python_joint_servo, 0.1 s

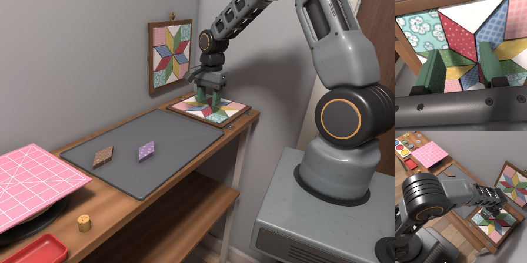R joints 30 31 101 0 48 69, 459 -233 63, -2 1 -100, 99 -15 -2, 47. Torso joints 489. Camera 140 590 409, 34 -81 -47, -90 -43 7
arm.servo_j([0.528, 0.543, 1.771, -0.004, 0.843, 1.196])
arm.gripper.move(0.047)
torso.move(0.489)

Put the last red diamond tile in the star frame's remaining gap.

arm.servo_j([0.529, 0.519, 1.764, -0.004, 0.874, 1.195])
arm.gripper.move(0.084)
